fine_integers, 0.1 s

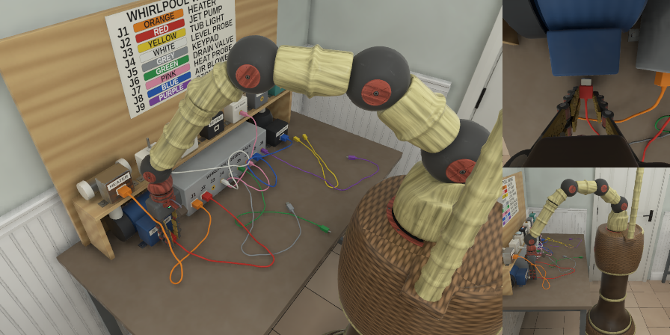R 656 278 889, -1 0 -100, 1 -100 0, 27. Base. Camera 1 693 1777, 48 -60 -64, -78 -62 -1
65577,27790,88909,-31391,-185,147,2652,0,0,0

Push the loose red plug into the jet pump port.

65989,27763,88873,-31386,-162,92,0,-7,-5,-1
